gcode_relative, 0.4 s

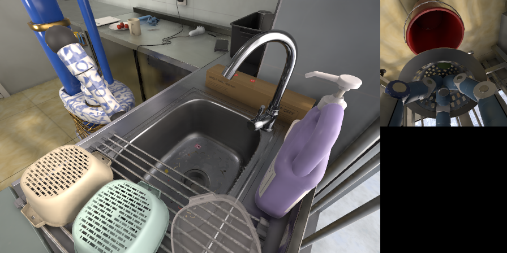R 524 -68 495, 44 9 -89, 68 61 40, 1, tips 0 -9 145, 7 3 145, -8 4 145. Base. Camera 1000 -368 1234, -43 57 -70, 79 61 2

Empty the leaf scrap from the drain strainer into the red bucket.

G91 G1 X98.6 Y-1.0 Z-81.5 A-12.9 B-23.3 C-5.1 S0.0
